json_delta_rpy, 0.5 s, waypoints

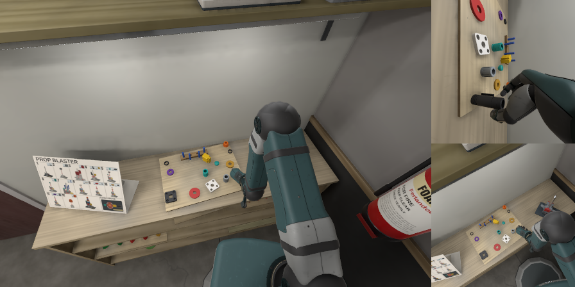R 495 144 86, 51 -31 -80, 52 85 1, 23, tips 15 20 124, 16 73 125, 6 44 75. Base. Head 11 51. Camera 14 187 927, 61 12 -78, 19 -98 0

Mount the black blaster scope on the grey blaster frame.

{"arm": {"rotation": {"roll": -0.1, "pitch": 0.0, "yaw": -0.2}, "grip": 0.15, "thumb": {"thumb_x": 0.1, "thumb_y": 6.6, "thumb_z": 0.0}, "index": {"index_x": -0.4, "index_y": -6.1, "index_z": 0.1}, "middle": {"middle_x": -0.1, "middle_y": 0.0, "middle_z": 0.1}}, "base": {"forward": -0.1, "left": 0.0, "turn_left": 0.0}}
